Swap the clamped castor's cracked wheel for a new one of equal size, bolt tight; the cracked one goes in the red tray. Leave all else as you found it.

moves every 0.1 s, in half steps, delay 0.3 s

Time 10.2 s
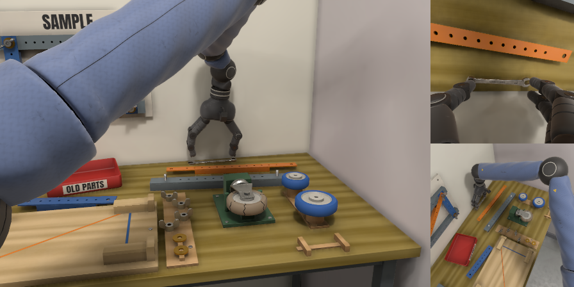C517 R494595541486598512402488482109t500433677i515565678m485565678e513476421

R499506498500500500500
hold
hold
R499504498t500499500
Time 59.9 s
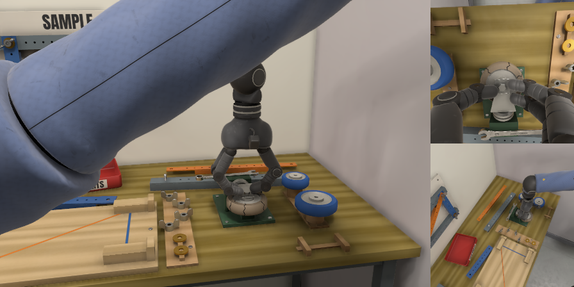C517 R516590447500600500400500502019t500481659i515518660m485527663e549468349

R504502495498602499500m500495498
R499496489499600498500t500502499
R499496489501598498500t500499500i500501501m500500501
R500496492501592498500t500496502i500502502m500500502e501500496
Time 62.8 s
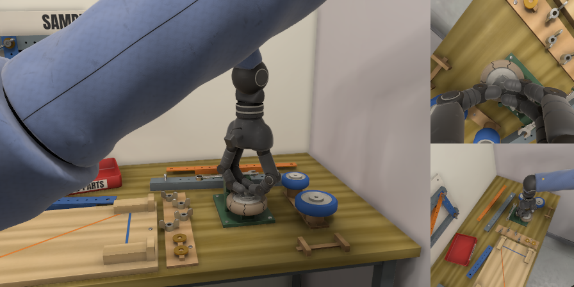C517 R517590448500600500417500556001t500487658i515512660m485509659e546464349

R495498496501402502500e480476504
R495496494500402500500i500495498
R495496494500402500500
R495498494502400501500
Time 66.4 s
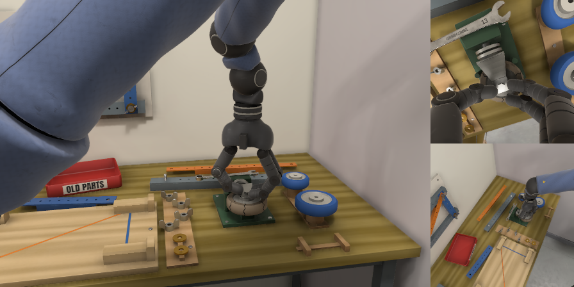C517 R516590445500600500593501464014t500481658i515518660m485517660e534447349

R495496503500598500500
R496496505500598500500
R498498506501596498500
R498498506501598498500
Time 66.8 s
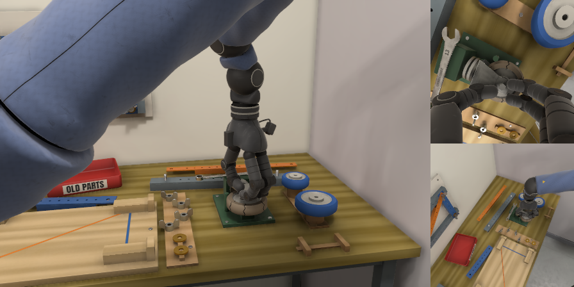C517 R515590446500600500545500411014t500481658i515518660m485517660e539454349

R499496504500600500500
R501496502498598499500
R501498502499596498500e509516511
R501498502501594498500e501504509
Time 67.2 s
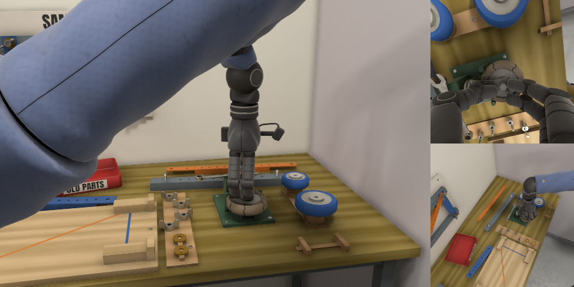C517 R515590447500600501474500403014t500481658i515518660m485517660e544460349

R503496503501592498500
R506496502500594500500
R506498500500596500500
R505498497501598498500
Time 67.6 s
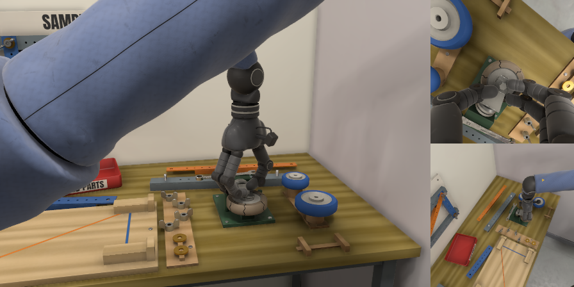C517 R515590448500600500417500444014t500481658i515518660m485517660e546463350

R503496497501600498500
R503496497501598498500
R506498495498598499500e512522502
R504498495500598500500
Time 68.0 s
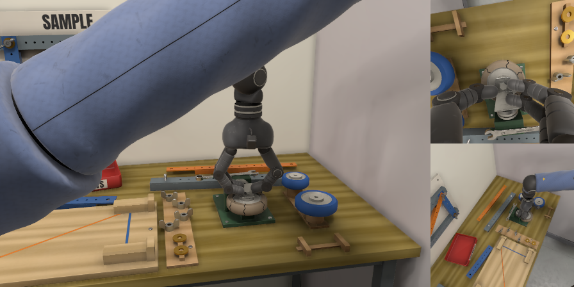C517 R517590449500600500401500512014t500481658i515518660m485517660e550468349

R502496494501598498500
R502496492501598498500
R500498492500598500500
R500498492500590500500e501500498
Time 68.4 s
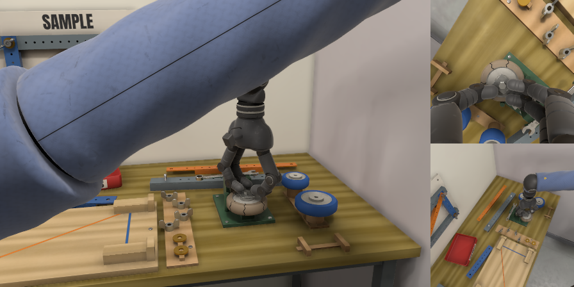C517 R518590448500600500435500576014t500481658i515518660m485517660e552473348

R500496492498576499500e477458501
R498496493499554498500e476458503
R497496497501526498500
hold
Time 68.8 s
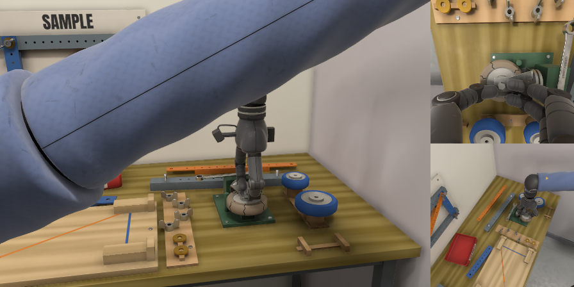C517 R519590447500600500498500600014t500481658i515517660m485517660e554476347

hold
hold
hold
R497496497500508500500
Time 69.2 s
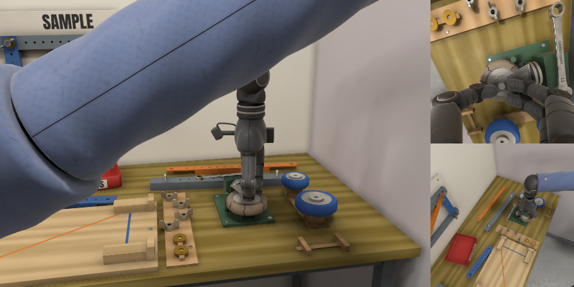C517 R519590447500600500516500599014t500481658i515517660m485517660e551470347

R499498496500518500500
R499498496502530501500
R499496496502538501500
R497496495500538500500
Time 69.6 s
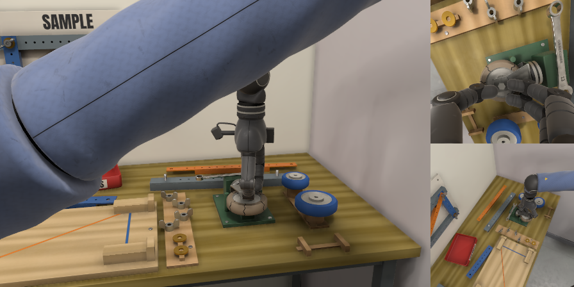C517 R518590446500600500519500598014t500481658i515517660m485517660e551471347

R497496495500534500500
R499496498500526500500
R499496496500520500500
R499496498500516500500
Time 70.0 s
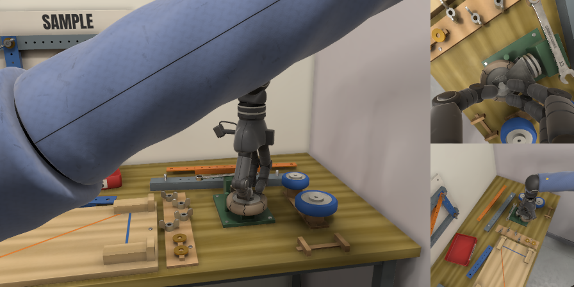C517 R518590446500600500544500590014t500481658i515517660m485517660e552473346

R499496498500512500500
R499496498500510500500
R499498498501506498500
R499498498501504498500
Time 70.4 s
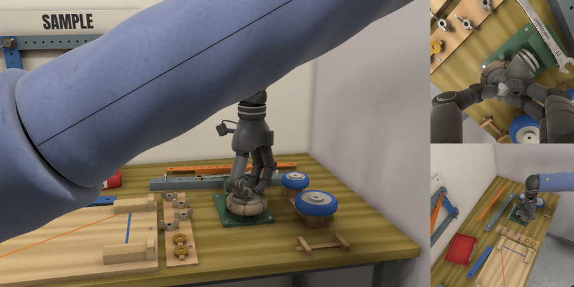C517 R518590446499600500557500582014t500481658i515517660m485517660e553474345

R499496498500502500500
hold
hold
Rt500504500i500496500m500496500
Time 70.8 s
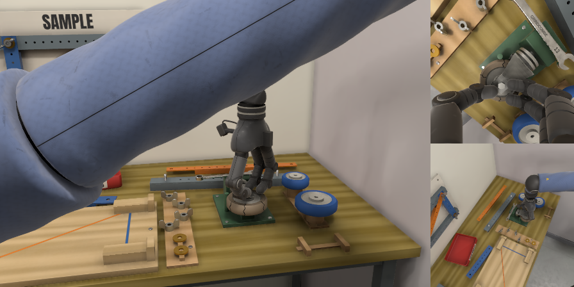C517 R518590445500600500561500579014t500481658i515517660m485517660e553474346

R499496498500498500500t500505500m500495500
Ri500496500m500495500
Rt500501500i500496500m500495500
R498498499500498500500t500498500i500496500m500495500
R498498499500494500500i500500501m500495500
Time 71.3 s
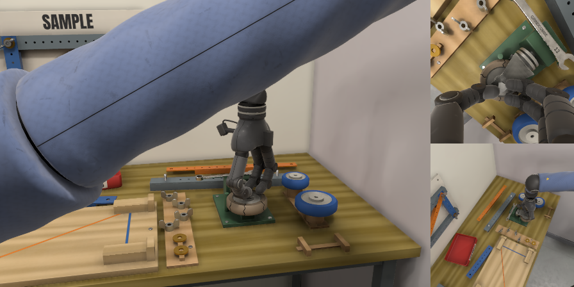C517 R518590445500600500560500580007t500484658i515514660m485514660e553474345

R498498499500476500500t500502499i500499499m500499499e497492503
R500498500502454501500i500499499
R499496502502430501500t500504499i500497499m500500499
R501496502500412500500
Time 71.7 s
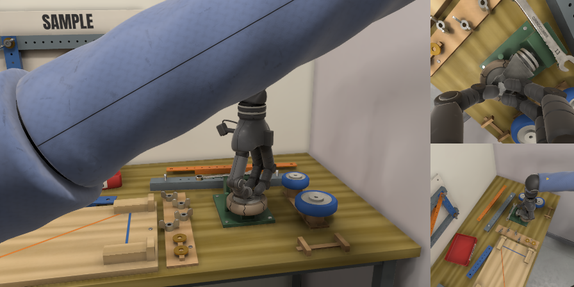C517 R518590446499600500557500582005t500483658i515512660m485508660e553474346

R499496504500404500500
R497496503500400500500t500502499i500497499m500499500e484476510
R497496503500402500500
R497496503501400502500
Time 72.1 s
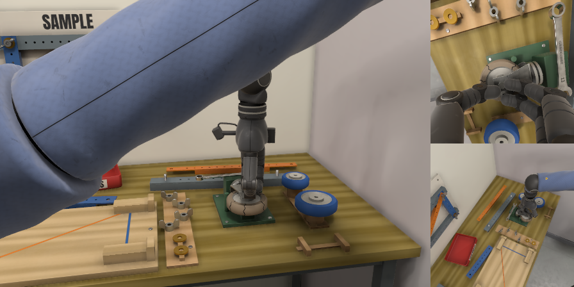C517 R519590447500600500505500600002t500486658i515512660m485508659e551471347

R496496501501400502500t500502499i500496499m500499500e485478508
R496496501502400501500
R494496500500400500500
R494496498500400500500
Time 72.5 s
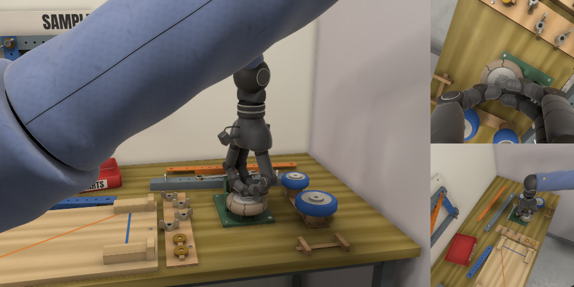C517 R518590448499600500436499577001t500487658i515512660m485508659e548465348

R495496496500400500500e479474508
R495496494502400501500
R495496494501400502500
R495496494499400502500e479474508
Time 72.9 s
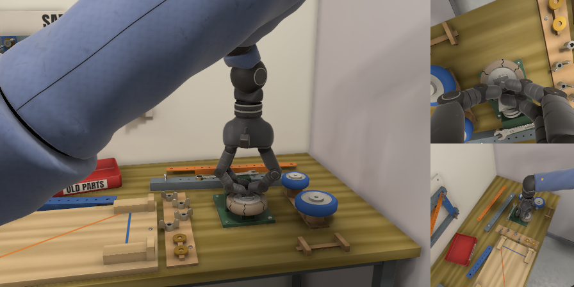C517 R517590449500600500401500513000t500487658i515513660m485507659e543459350

R496496493500400500500
R496496493502402501500
R498496493502402501500e480476504
R499496491502400501500
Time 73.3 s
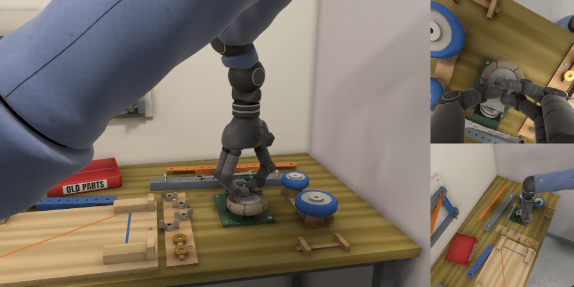C517 R515590448500600499418499442000t500487658i515513660m485507659e538453351

R499496489500398500500
R501496490499400502500e475476505
R503496490501400502500e473474506
R503496490502400501500
